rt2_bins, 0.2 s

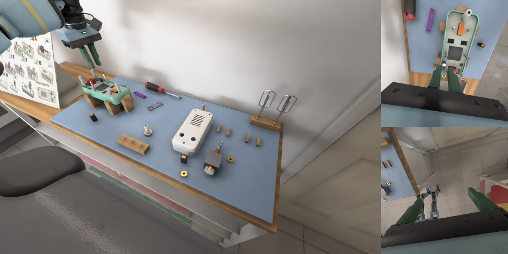R 417 -350 297, -1 0 -100, 0 -100 0, 110. L 537 604 170, 0 0 -100, -100 9 0, 17. Base. Head 25 48. Camera 186 33 427, 61 28 -74, 42 -91 0

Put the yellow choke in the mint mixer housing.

0 128 128 128 128 128 128 0 129 124 128 128 128 128 216 128 129 128 128 128
